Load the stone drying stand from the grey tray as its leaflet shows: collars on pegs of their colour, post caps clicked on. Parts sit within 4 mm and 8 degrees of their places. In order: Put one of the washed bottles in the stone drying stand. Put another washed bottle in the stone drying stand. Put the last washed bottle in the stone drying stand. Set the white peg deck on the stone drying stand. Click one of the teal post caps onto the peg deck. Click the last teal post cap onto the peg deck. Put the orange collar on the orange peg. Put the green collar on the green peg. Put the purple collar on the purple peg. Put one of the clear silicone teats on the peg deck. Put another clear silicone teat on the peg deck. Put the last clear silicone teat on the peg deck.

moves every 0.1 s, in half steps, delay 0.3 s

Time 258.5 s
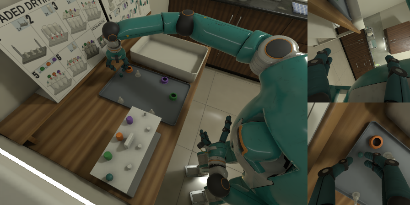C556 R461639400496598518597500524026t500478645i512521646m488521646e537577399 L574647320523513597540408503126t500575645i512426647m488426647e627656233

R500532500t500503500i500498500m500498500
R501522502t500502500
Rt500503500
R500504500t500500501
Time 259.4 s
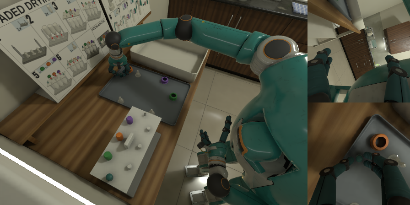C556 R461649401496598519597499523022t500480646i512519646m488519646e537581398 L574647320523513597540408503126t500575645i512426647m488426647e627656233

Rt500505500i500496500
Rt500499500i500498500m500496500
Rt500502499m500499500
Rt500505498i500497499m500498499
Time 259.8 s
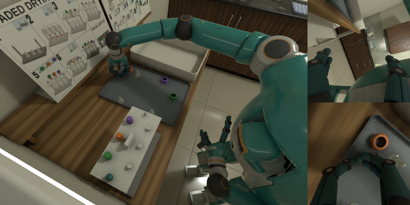C556 R461649401496598519597499523012t500486645i512515646m488515646e537581398 L574647320523513597540408503126t500575645i512426647m488426647e627656233

Rt500509497i500495498m500497499
Rt500507497
Rm500495498
Ri500495498
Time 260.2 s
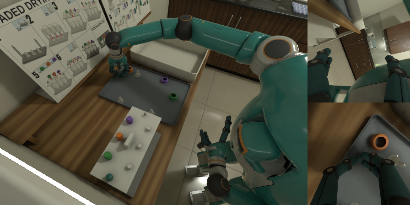C556 R461649401496598519597499523010t500487646i512514647m488514646e537581398 L574647320523513597540408503126t500575645i512426647m488426647e627656233

hold
hold
R500498500
R500494500
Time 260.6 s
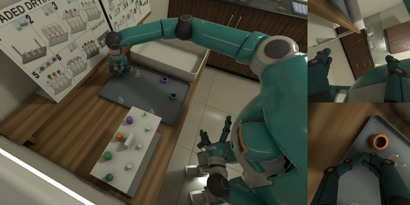C556 R461649401496598519597499523008t500488645i512514646m488514646e537581398 L574647320523513597540408503126t500575645i512426647m488426647e627656233

R499484498
R502472493500498500500
R511452475500488500500
R522438455502476499500
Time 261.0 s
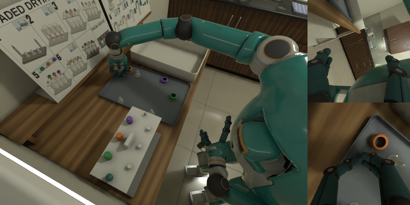C556 R461649401496598519597499524008t500488645i512514646m488514646e537581398 L574647320523513597540408503126t500575645i512426647m488426647e627656233

R530436436502468499500
R534440425500466500500
R535446421499466498500
R535450421500466497500
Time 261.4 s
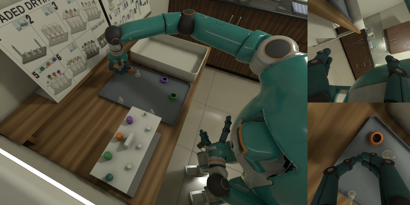C556 R464639396494598519595499532008t500488645i512514646m488514646e539576401 L574647320523513597540408503126t500575645i512426647m488426647e627656233

R535452421500466497500
R537452420500464497500
R538454418499466498500
R539456415499466498500
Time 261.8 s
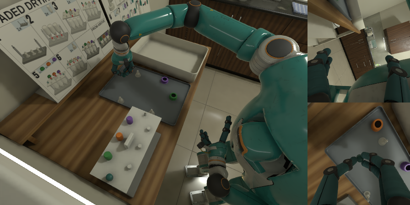C556 R471627379490598518583499555008t500488645i512514646m488514646e542570404 L574647320523513597540408503126t500575645i512426647m488426647e627656233

R537460417500466497500
R536462415500464497500e482482479
R537462414500464500500
R539462415500466500500
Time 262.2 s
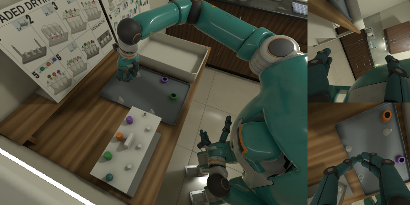C556 R479617362486598515566498575008t500488645i512514646m488514646e542566403 L574647320523513597540408503126t500575645i512426647m488426647e627656233

R539468415500466497500
R539468413500466497500
R539472413500466497500
R537478414500466500500
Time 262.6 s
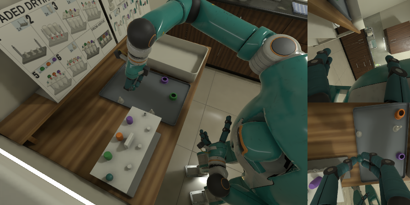C556 R487609343483598511544497590008t500488645i512514646m488514646e537563398 L574647320523513597540408503126t500575645i512426647m488426647e627656233

R535492424500472500500
R528506440499480498500
R516516466
R505520488
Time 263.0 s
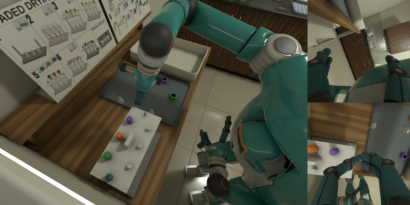C556 R495603324481598507520496598008t500488645i512514646m488514646e531561389 L574647320523513597540408503126t500575645i512426647m488426647e627656233

R500514497500500500500
hold
R500500500
hold
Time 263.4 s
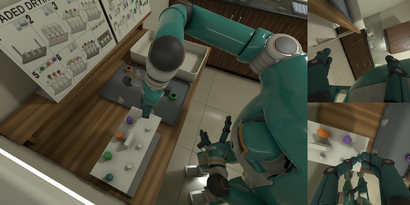C556 R499605316481598505511497599008t500488645i512514646m488514646e527563384 L574647319523513597540408503126t500575645i512426647m488426647e627656233

hold
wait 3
R500504503
R500510503502500499500
R500514503t500505499i500495498m500495498
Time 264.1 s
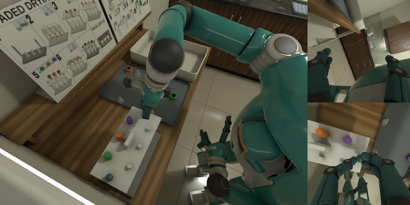C556 R499606316481598506511497599008t500488645i512514646m488514646e527563384 L574647320523513597540408503126t500575645i512426647m488426647e627656233

R500512500
R500512500
R500510500
R500508500
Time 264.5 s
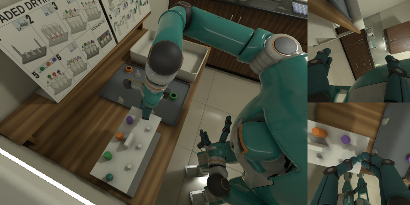C556 R498608316482598506511496599008t500488645i512514646m488513646e527564384 L574647320523513597540408503126t500575645i512426647m488426647e627656233

R500502500
hold
hold
R500508500t500509496i500493497m500493497
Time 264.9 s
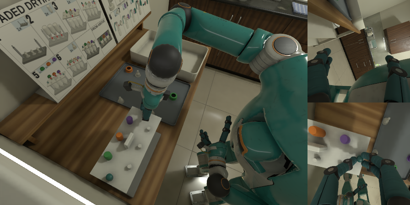C556 R498610316482598506511496599008t500488646i512513646m488513646e527565384 L574647320523513597540408503126t500575645i512426647m488426647e627656233

R500516500t500512495i500491497m500491497
R500520500
R501522502i500491497m500491497
hold
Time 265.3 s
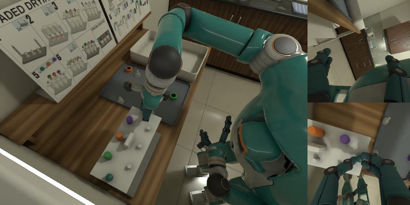C556 R498611316482598506511496599008t500488645i512513646m488513646e527565384 L574647320523513597540408503126t500575645i512426647m488426647e627656233

R500518503
hold
Rt500512495m500492498
R500514503
R500508503
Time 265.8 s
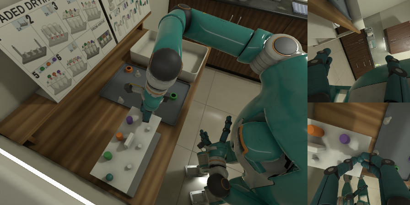C556 R498612316481598506511496599006t500489645i512513646m488512645e527566384 L575647319523513597539408503126t500575645i512426647m488426647e627655233

R500502503
R500496503
R500492503
R500492503
hold
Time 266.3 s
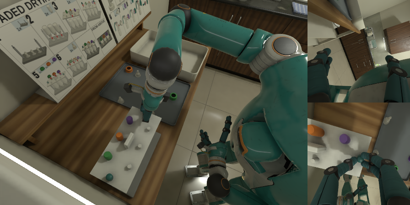C556 R498611316482598506511496599007t500489645i512513646m488512646e527566384 L575647319523513597539408503126t500575645i512426647m488426647e627656233

hold
R500496500t500507497i500496498m500496498
R500498500t500501500i500501500m500501500
Rt500499500i500502500m500502500
Rt500497500i500502500m500502500
Rt500496500i500503500m500503500
Rt500492499i500507500m500507500
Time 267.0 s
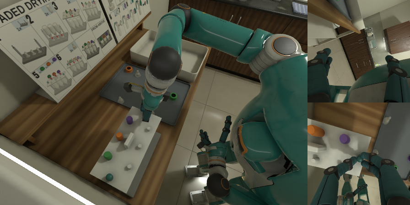C556 R499611316482598506511496599008t500487646i512513646m488513646e527566384 L574646320523513597540408503126t500575645i512426647m488426647e627656233

Ri500505500
Ri500504500m500504500
R500498500
R497486503
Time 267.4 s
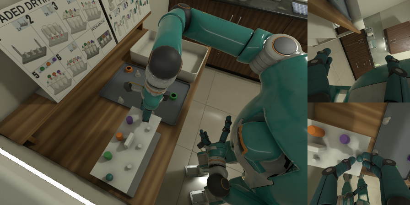C556 R498610316482598506511496599017t500482646i512517646m488517646e527566384 L574646320523513597540408503126t500575645i512426647m488426647e627656233

R491474508500498500500t500495500i500505500m500505500
R473472533500492503500t500487500i500513500m500513500
R455480561500484503500i500513500m500513500
R447494583497480503500e541492562
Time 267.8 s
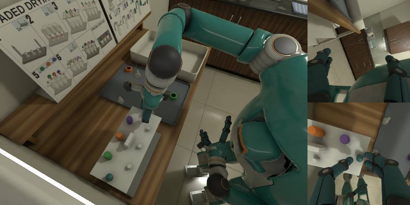C556 R498609316482598506511496599026t500478645i512521646m488521647e527565384 L574647320523513597540408503126t500575645i512426647m488426647e627656233

R449508592497478503500i500504500
R454516598498478504500
R462520597498476504500t500499500
R464524598498476504500
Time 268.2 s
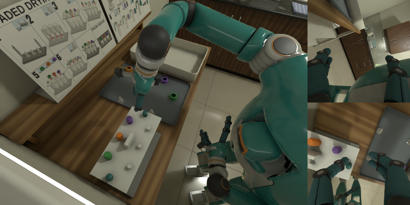C556 R490605328480598503501497600050t500466645i512533646m488533647e533563392 L574647319523513597539408503126t500575645i512426647m488426647e627656233

R466526599498478504500
R469528597498478504500
R471530600498478504500
R474532600498478504500
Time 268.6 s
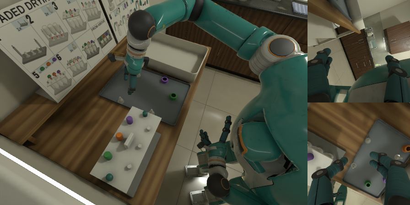C556 R481609349478597497484499599052t500465645i512534646m488534647e544564405 L574647320523513597540408503126t500575645i512426647m488426647e627656233

R477534600498478504500
R480536598498478504500
R483536598498476504500
R486538598498476504500
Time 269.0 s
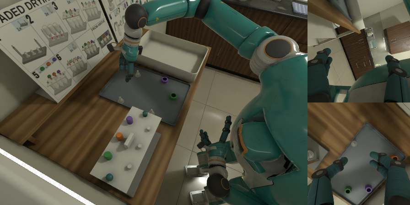C556 R475616370476597492468500595053t500465645i512534646m488534647e553565413 L574647320523513597540408503126t500575645i512426647m488426647e627656233

R488542598498478504500
R493546597498478504500
R498548591498478504500
R503550576500482503500
